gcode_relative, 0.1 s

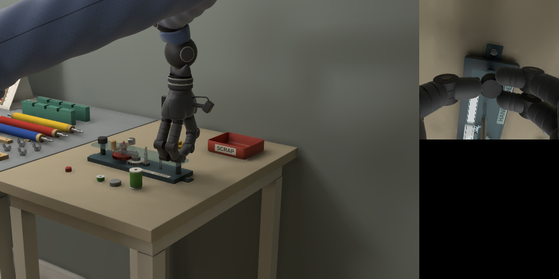R 713 -240 51, 0 1 -100, -97 -25 0, 15, tips 0 -19 157, 15 16 159, -15 20 160. Base. Camera -244 -1187 506, 72 64 -29, 67 -74 2

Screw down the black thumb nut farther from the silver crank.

G91 G1 X-0.2 Y0.1 Z0.4 A0.1 B0.0 C-10.2 S0.0
M100 (thumb) 0.0 -1.5 0.6
M100 (index) 0.0 1.2 0.4
